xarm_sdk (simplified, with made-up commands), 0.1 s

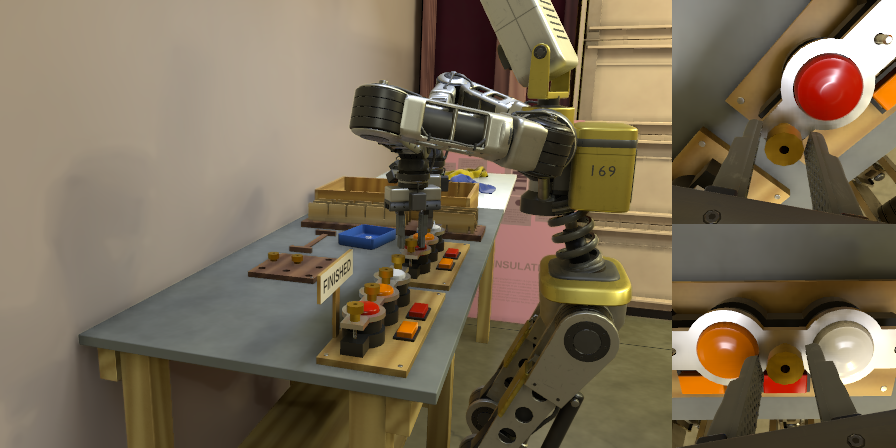R 295 -108 94, 0 0 -100, 20 -98 0, 35. L 299 82 89, 0 1 -100, -88 -48 0, 35. Base. Camera 65 1339 417, 30 -93 -22, -95 -31 0
right.set_servo_cartesian([294.7, -108.4, 93.7, 180.0, 0.1, 11.6])
right.set_gripper_position(268)
left.set_servo_cartesian([298.8, 81.9, 88.6, -180.0, 0.5, -61.2])
left.set_gripper_position(268)
base.move(0.0, 0.0, 0.0)

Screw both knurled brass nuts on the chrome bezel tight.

right.set_servo_cartesian([294.6, -108.1, 93.2, 179.9, 0.1, 40.2])
left.set_servo_cartesian([298.2, 81.6, 88.8, -179.5, 0.3, -37.2])
